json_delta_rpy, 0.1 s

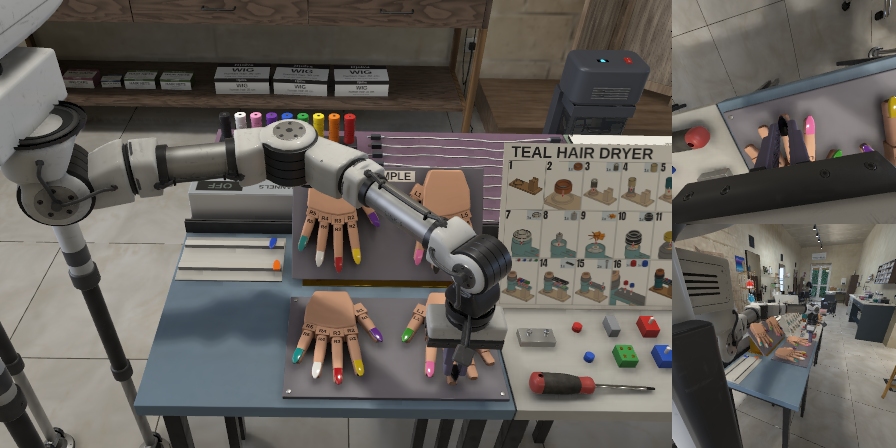R 872 -109 904, 0 0 -100, -100 -6 0, 13. Base. Camera 722 -694 1665, -6 77 -64, 100 9 2

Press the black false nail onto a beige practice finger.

{"arm": {"grip": 0.00}}
